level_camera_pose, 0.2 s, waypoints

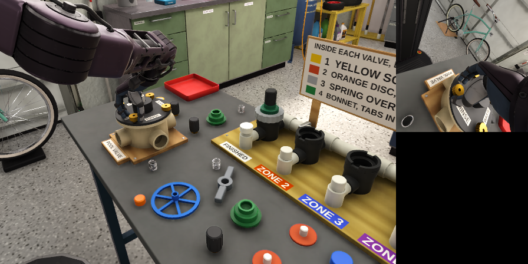R -183 356 660, -1 100 0, -85 -1 52, 37, tips 13 14 105, 20 63 105, 6 64 105, -8 33 55, -18 33 50. Base. Camera 471, -2 53 85, 100 5 0
R454589415499600500415499552037t500500500i500500500m500500500r500500500l500500500 B500500500

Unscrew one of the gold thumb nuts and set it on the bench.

R453589418499600500414499552036
